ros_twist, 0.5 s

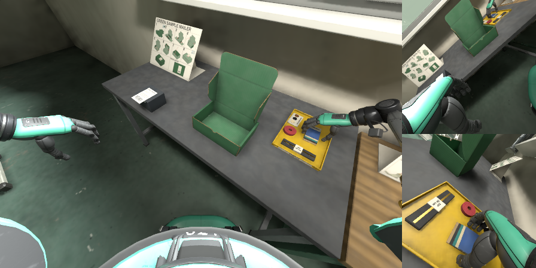R 496 -527 804, -1 0 -100, 60 80 0, 68, tips 15 5 124, 21 88 125, 4 88 125, -13 89 122, -27 91 109. L 335 364 956, -1 0 -100, -71 71 1, 66, tips 15 -6 124, 21 -88 125, 4 -88 125, -13 -89 121, -27 -91 109. Base. Head 0 47. Camera 125 0 1305, 60 0 -80, 0 -100 0

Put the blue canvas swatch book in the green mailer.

right_twist: {linear: {x: -0.001, y: -0.001, z: -0.024}, angular: {x: 0.00, y: 0.00, z: 0.00}}
right_gripper: {position: 0.069}
right_thumb: {thumb_x: 0.000, thumb_y: 0.000, thumb_z: 0.000}
right_index: {index_x: 0.000, index_y: 0.000, index_z: 0.000}
right_middle: {middle_x: 0.000, middle_y: 0.000, middle_z: 0.000}
right_ring: {ring_x: 0.000, ring_y: 0.000, ring_z: 0.000}
right_little: {little_x: 0.000, little_y: 0.000, little_z: 0.000}
left_twist: {linear: {x: 0.000, y: 0.000, z: 0.000}, angular: {x: 0.00, y: 0.00, z: 0.00}}
left_gripper: {position: 0.067}
left_thumb: {thumb_x: 0.000, thumb_y: 0.000, thumb_z: 0.000}
left_index: {index_x: 0.000, index_y: 0.000, index_z: 0.000}
left_middle: {middle_x: 0.000, middle_y: 0.000, middle_z: 0.000}
left_ring: {ring_x: 0.000, ring_y: 0.000, ring_z: 0.000}
left_little: {little_x: 0.000, little_y: 0.000, little_z: 0.000}
cmd_vel: {linear: {x: 0.000, y: 0.000}, angular: {z: 0.000}}
head: {pan: 0.00, tilt: 0.00}
